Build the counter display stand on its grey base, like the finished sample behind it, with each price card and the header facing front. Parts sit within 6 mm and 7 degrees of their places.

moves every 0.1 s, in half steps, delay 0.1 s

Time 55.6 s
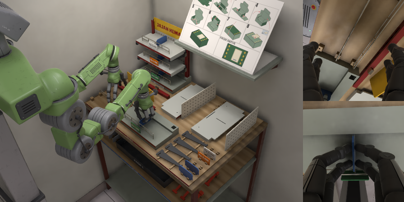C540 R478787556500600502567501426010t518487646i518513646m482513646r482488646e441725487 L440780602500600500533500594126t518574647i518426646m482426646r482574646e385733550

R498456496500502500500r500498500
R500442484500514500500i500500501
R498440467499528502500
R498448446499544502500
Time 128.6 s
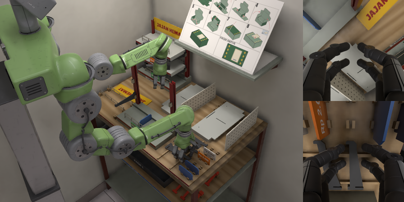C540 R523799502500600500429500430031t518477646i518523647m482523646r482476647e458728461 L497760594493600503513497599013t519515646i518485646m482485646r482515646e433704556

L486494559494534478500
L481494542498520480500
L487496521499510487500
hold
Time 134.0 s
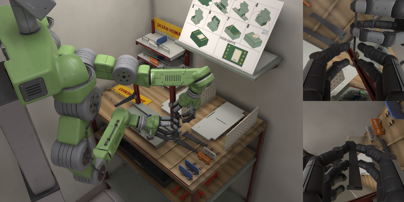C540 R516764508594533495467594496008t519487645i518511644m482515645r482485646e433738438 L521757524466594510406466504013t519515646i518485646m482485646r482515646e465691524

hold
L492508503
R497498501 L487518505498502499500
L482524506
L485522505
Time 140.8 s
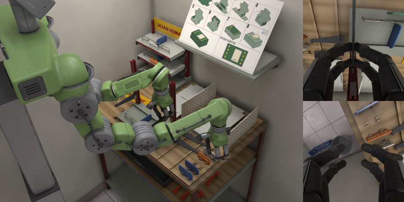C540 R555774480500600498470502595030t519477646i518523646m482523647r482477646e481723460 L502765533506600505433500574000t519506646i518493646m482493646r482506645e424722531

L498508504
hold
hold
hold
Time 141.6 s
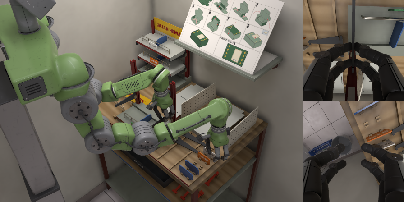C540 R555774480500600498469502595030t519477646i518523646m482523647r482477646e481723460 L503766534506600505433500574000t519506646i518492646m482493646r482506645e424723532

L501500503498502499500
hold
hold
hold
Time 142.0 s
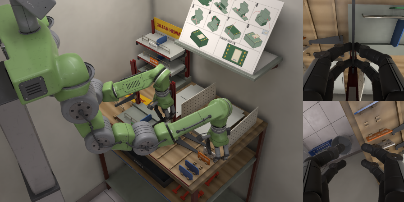C540 R555774480500600498469502595030t519477646i518523646m482523647r482477646e481723460 L503766534506600505433501575000t519506646i518492646m482493646r482506645e424723532

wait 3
L498498499
hold
hold
L497498501
hold
L497500501
L497502501
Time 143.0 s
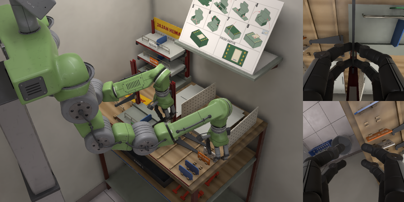C540 R555774480500600498469502595030t519477646i518523646m482523647r482477646e481723460 L504766534506600505433501575000t519506646i518492646m482493646r482506645e425723532

L497506501
L497512501
L497526501i500537474r500469481
L497534501
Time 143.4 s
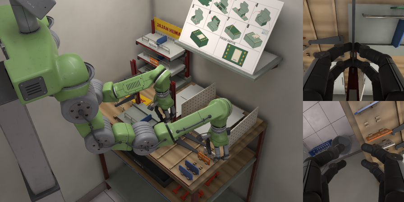C540 R555774480500600498469502595030t519477646i518523646m482523647r482477646e481723460 L504768534506600505433501575000t519506646i518492646m482493646r482506645e424724532

L497526501
hold
hold
hold
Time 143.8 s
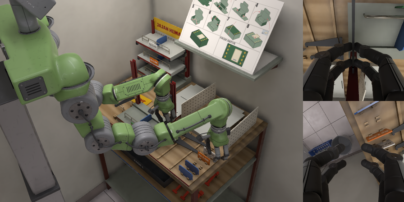C540 R555774480500600498469502595030t519477646i518523646m482523647r482477646e481723460 L504773534506600505433501575000t519506646i518493646m482493646r482507645e424726532

R486500498 Lt500484492i500522488m500520490r500482491
R473502493 Lt500499499i500502499m500502499r500498499
R463502491 Lt500501500i500499500m500499500r500501500
R461502490 Lt500501500i500499500m500499500r500501500
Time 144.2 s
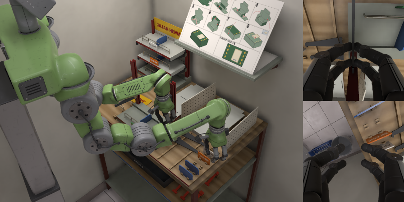C540 R551774479501600498469502595030t519477646i518523646m482523647r482477646e477725459 L504772534506600505433501575000t519507646i518491647m482492646r482508646e424726532

R474502496 L497500501t500501500i500499500m500499500r500501500
Lt500502500i500498500m500498500r500502500
R497498501 L497498501t500506500i500495500m500494500r500506500
L497496501t500506500m500494500r500506500
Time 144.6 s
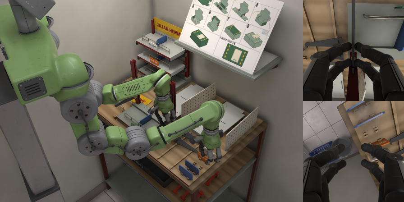C540 R547775478501600498469502595030t519477646i518523646m482523647r482477646e474726458 L504773534506600505433501575004t519509647i518489647m482490646r482510646e424726532

L494480498m500496500r500504500
L491462496
L484452496
L476452496r500500501
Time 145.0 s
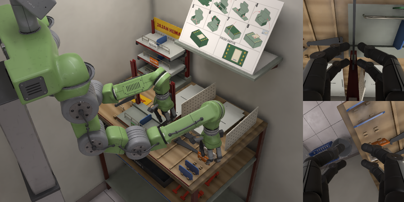C540 R547775478500600498469502595030t519477646i518523646m482523647r482477646e474726458 L503768534506600505433501575014t519515647i518485647m482485646r482515646e424724532

L455462499
L437474500
L435484501
L443486502
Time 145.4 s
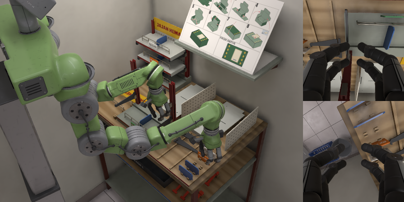C540 R547775478500600498469502595030t519477646i518523646m482523647r482477646e474726458 L492760533507600505433501575014t519515647i518485647m482485646r482515647e415723532

L464492503
hold
hold
hold
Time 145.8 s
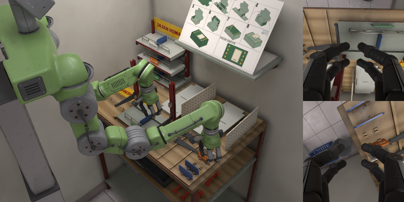C540 R547775478500600498469502595030t519477646i518523646m482523647r482477646e474726458 L488759533507600505433501575014t519515647i518485647m482485646r482515647e411723532

hold
hold
hold
hold
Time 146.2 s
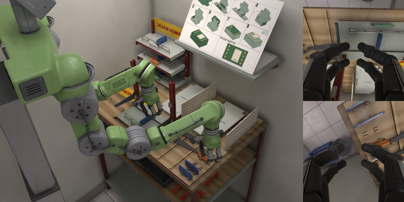C540 R547775478500600498469502595030t519477646i518523646m482523647r482477646e474726458 L488760533506600505433501575014t519515647i518485647m482485646r482515647e411723532

L496500498
hold
hold
hold
B501499504
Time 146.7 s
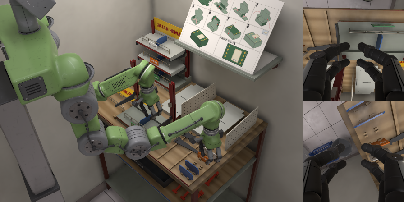C540 R547775478500600498469502595030t519477646i518523646m482523647r482477646e474726458 L488760533506600505433501575014t519515647i518485647m482485646r482515647e411723532

B502497515
B505493532
B507490548
B509487561
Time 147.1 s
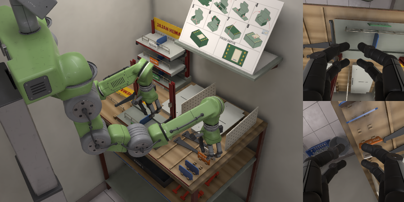C540 R549774490501600498462502592030t519477646i518523646m482523647r482477646e478726464 L486760539506600505428501569014t519515647i518485647m482485646r482515647e410723532

B511486569
B512485572
B511485571
B510486566
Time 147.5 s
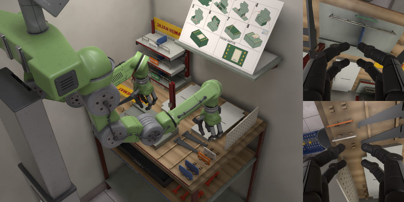C540 R552775518501600498444502583030t519477646i518523646m482523647r482477646e487726479 L480760554505600506415501553014t519515647i518485647m482485646r482515647e406723531

B509489557
B507492543
B504495526
hold
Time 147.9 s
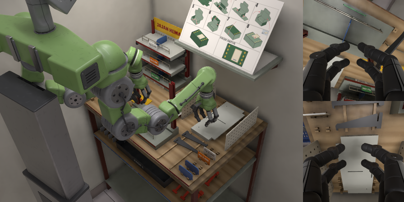C540 R550775537501600498433503575030t519477646i518523646m482523647r482477646e491726489 L473760563504600507409501541014t519515647i518485647m482485646r482515647e403723531

L496498498
hold
hold
hold
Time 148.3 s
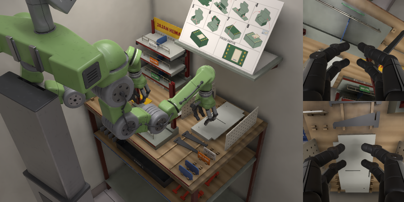C540 R549774537501600498434502575030t519477646i518523646m482523647r482477646e491726489 L473760563504600507409501541014t519515647i518485647m482485646r482515647e403723531

hold
Rt500498501i500502501m500502501r500498501
Rt500483503i500517503m500516503r500483503
Rt500456500i500545501m500544500r500456501
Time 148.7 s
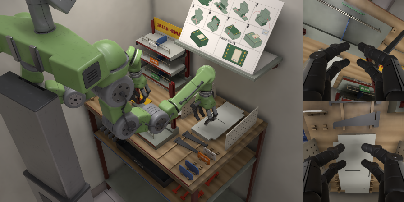C540 R550775537501600498434502575038t519473648i518526647m482527648r482473647e491726489 L473760563504600507409501541014t519515647i518485647m482485646r482515647e403723531

Rt500443492i500567488m500561490r500434488
Rt500442479i500563480m500559482r500438480
Rt500463481i500540480m500542480r500459480
Rt500480486
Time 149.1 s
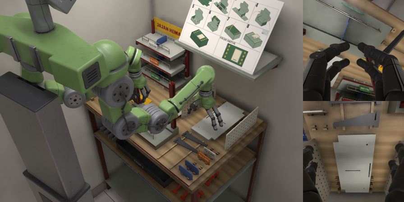C540 R550775537501600498434502575126t519408635i518597634m482593636r482404634e491726489 L473760563504600507409501541014t519515647i518485647m482485646r482515647e403723531

hold
Rt500497496
Rt500502501m500500499r500500499 Lt500499500i500501500
R501510504501498499500t500512509i500493504m500493504r500507504 L487500504500510500500m500501501
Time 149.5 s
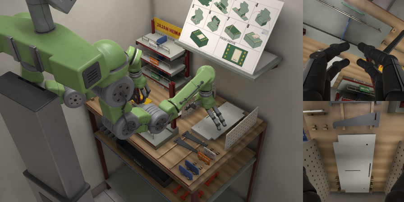C540 R550775537501600498434502575126t519401629i518602629m482602629r482398629e491726489 L473760563504600507409501541014t519515647i518485647m482485646r482515647e403723531

R508530511504496499500t500511509i500487508m500487508r500513508 L470500515500526500500
R518558516506496497500t500512509i500487508m500487508r500512507 L447504531501542501500m500501500
R524584519t500510507i500488508m500488508r500512507 L428506547501552501500
R526592522503502497500t500504503i500494504m500493505r500510507 L422510561501558501500
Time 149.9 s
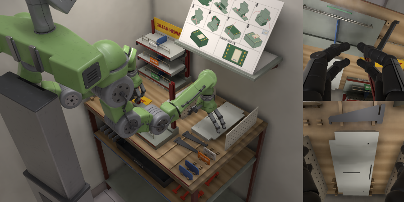C540 R553786540502600500432501573126t519415640i518588637m482588638r482411637e493729490 L464761569505600506423500564012t519514647i518486647m482486647r482515647e396723530

R528582523t500503502i500495503m500495503r500505503 L431510569503560503500
R531550526502502496500t500502502i500496503m500495503r500504503 L445512572503560506500
R533510529500502497500i500496503r500503502 L460514574503558506500
R536474532499502499500t500500499i500499501m500498501r500501501 L473516573503558506500
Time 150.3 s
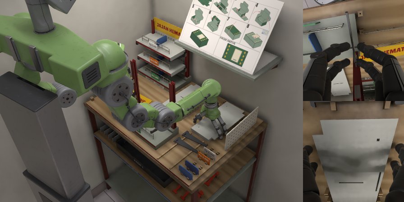C540 R560797546503600500433502574126t519418643i518583641m482582642r482417641e499727496 L452763584505600505456498590012t519514647i518486647m482486646r482515647e393722532

R535452533496500501500t500507502i500489504m500488505r500512505 L483518575503560506500
R528458526t500501500i500499501m500499501r500501501 L491524578501560504500
R515484516499500501500t500504502i500493503m500494502r500507503 L500530581501560504500
R506502506t500497499i500504499m500505498r500496498 L507538585501560504500
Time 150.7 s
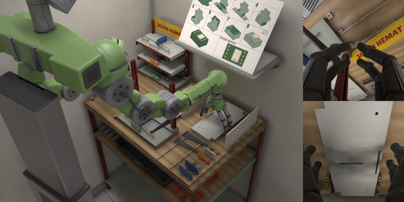C540 R566791551502600498433503574126t519422643i518577644m482576644r482423644e506719502 L450770602503600503503497600012t519514647i518486647m482486646r482515647e398720541

L515544591503560503500
L523548594503558503500
L530550595503558503500
L531544587501560501500
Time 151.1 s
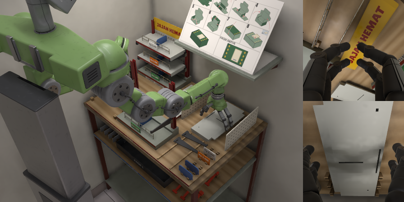C540 R566791551502600498433503575126t519419642i518581643m482581643r482420643e507719503 L455780622501600501544498590012t519514647i518486647m482486646r482515647e407717557

Rr500499500 L527532571501560499500
L519520551501552499500
L513512531501544499500
L507504513501528499500
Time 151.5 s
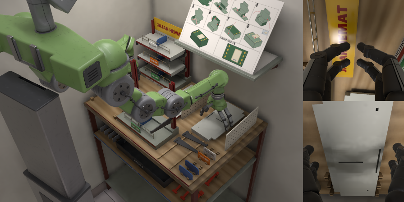C540 R566791552502600498433503574126t519419642i518581643m482581643r482419642e506719503 L459784632501600500571499571012t519514647i518486647m482486646r482515647e414711569

R497498497 L503500503501512499500
hold
hold
hold
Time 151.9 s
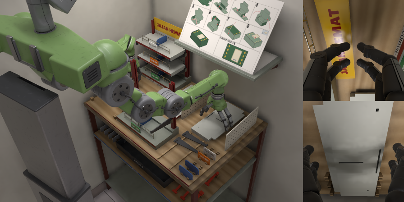C540 R566791552502600498433503575126t519419642i518581643m482581643r482419643e506719503 L460785633502600501574498567012t519514647i518486647m482486646r482515647e414711569

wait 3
R500498497
hold
L499498499
hold
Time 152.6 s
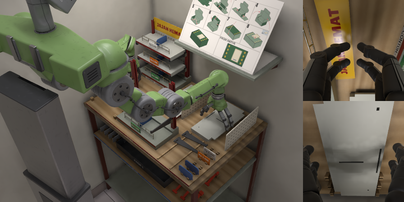C540 R567791552502600498433503574126t519419642i518581643m482581643r482419643e507718503 L460785633502600501574498567012t519514647i518486647m482486646r482515647e414711569

R496500498
R496512498
R497526497
R497530497
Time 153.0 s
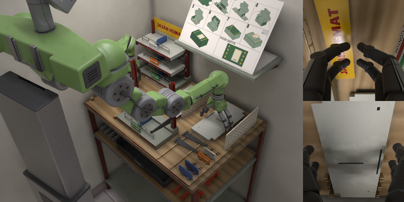C540 R567794552502600498433503574126t519419642i518581643m482581643r482419643e507718503 L460785633502600501574498567012t519514647i518486647m482486646r482515647e414711569

R499526499500500500500
R499514499
R499504499
hold
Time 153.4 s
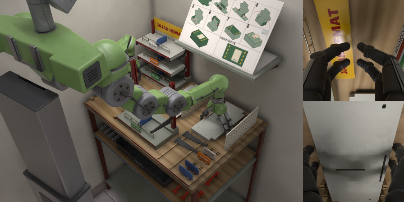C540 R567798552501600498433503574126t519419642i518581643m482581643r482419643e508718504 L460785633502600501574498567012t519514647i518486647m482486646r482515647e414711569

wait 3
R497496497
hold
hold
Rt500501501i500498501
Rt500506504i500493504m500495503r500506504
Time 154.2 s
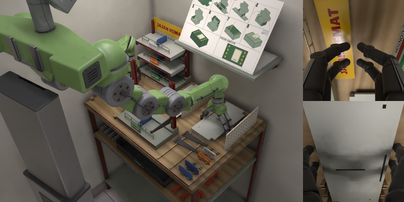C540 R567798551501600498433502574126t519419643i518580643m482581643r482419643e508718504 L460785633502600501574498567012t519514647i518486647m482486646r482515647e414711569

Rt500512504i500487504m500489504r500512504
Rt500512503m500489503r500512503
Ri500501500m500491502r500505501
Rt500502501i500487504m500486504r500508503
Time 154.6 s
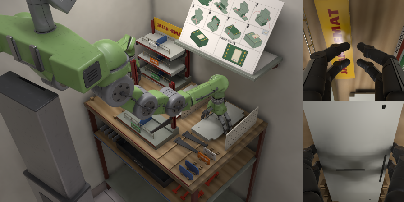C540 R567798551501600498433503574126t519427645i518575645m482574645r482426645e508718504 L460785633502600501574498567012t519514647i518486647m482486646r482515647e414711569

Rt500513504i500467507m500468507r500526507
Rt500525506i500448505m500451506r500544507
Rt500530506i500451504m500451504r500549506 L497498497
R497490497i500453504m500454504
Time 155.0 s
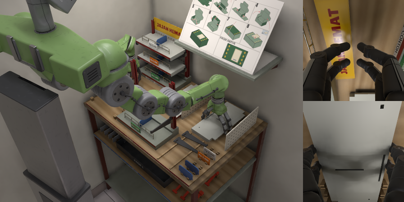C540 R567798552501600498433502574126t519425645i518570647m482570646r482425645e508718504 L460785633502600501574498567012t519514647i518486647m482486646r482515647e414711569

R497480497t500531506r500550506
R497476497
Ri500454504r500548506
R496492498
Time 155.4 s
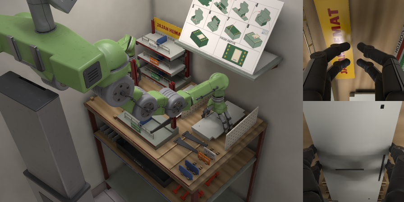C540 R567796551501600498433502574126t519426646i518570647m482570646r482426646e507719503 L460785632502600501574498567012t519514647i518486647m482486646r482515647e414711569

Rt500529506i500455504m500455504
hold
Ri500456504m500456504r500547506
R494490494501502499500
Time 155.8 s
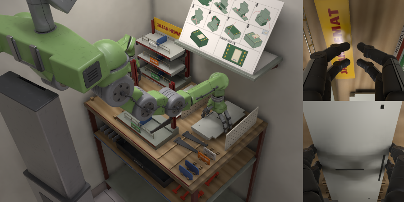C540 R567795551501600498433503574126t519426646i518570647m482570646r482426646e507718503 L460785633502600501574498567012t519514647i518486647m482486646r482515647e414711569

R489466480500504494500
R481444463502510487500
R469434444503522475500
R459436428505534465500m500457504
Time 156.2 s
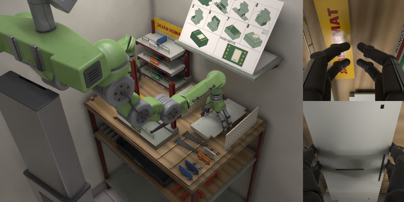C540 R563785543514599499443509582126t519426646i518570647m482570646r482426646e498726495 L460785633501600501574499567012t519514647i518486647m482486646r482515647e414711569

R454438420508540456500
R454440420510540452500
R452438418511538451500
R454432423511536448500
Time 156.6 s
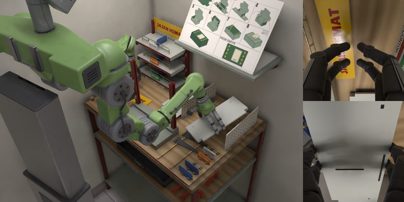C540 R556774529541591499468516593126t519426646i518570647m482570646r482426646e476737478 L460784632502600501574498567012t519514647i518486647m482486646r482515647e414711569

R455420441511530445500
R458408465510524444500
R462396495505514445500
R459390512498502449500
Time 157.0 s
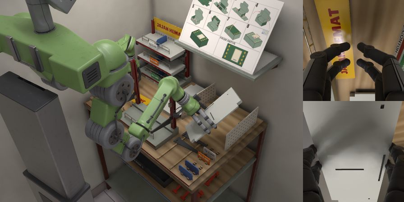C540 R547752521575566495492517598126t519426646i518570647m482570646r482426646e461740465 L460784632502600501574498567012t519514647i518486647m482486646r482515647e414711569

R446388504488490462500
R432394484481482474500
R422404464475476485500t500530506i500457504m500458504
R413414450469472491500
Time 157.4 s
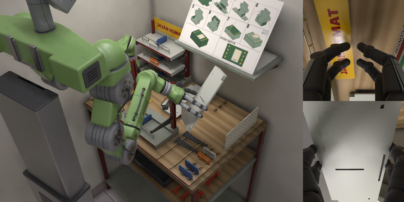C540 R533731518585552498482533593126t519426646i518571647m482571646r482426646e458737457 L460785633502600501574499567012t519514647i518486647m482486646r482515647e414711569

R408426447462468498500
R405440453458464502500
R407460467453460506500e521460447
R411480482453458509500
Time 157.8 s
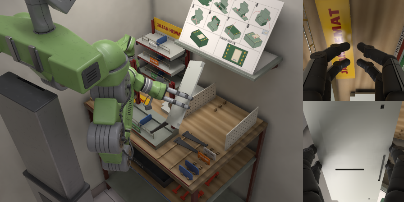C540 R516721510585553504462554575126t519426646i518571647m482571646r482426646e459730443 L460784632502600501574498567012t519514647i518486647m482486646r482515647e414710570

R419500502454458513500e529480489
R426516515454458516500
R431530530457456519500e511492520
R437540538460454522500e502490523 Le500504500
